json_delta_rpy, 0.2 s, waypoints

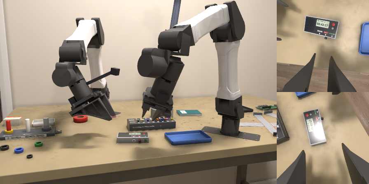R 345 -26 92, -16 48 -86, 88 46 10, 75. L 326 103 103, 1 -38 -92, -49 81 -34, 30. Camera 950 430 302, -85 -49 -18, -50 86 0

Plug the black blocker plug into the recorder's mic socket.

{"right": {"position": {"x": 0.8, "y": -1.7, "z": 3.0}, "rotation": {"roll": -0.3, "pitch": -0.3, "yaw": -0.2}}, "left": {"position": {"x": -1.4, "y": 0.6, "z": -0.6}, "rotation": {"roll": 0.1, "pitch": 0.2, "yaw": 0.0}}}
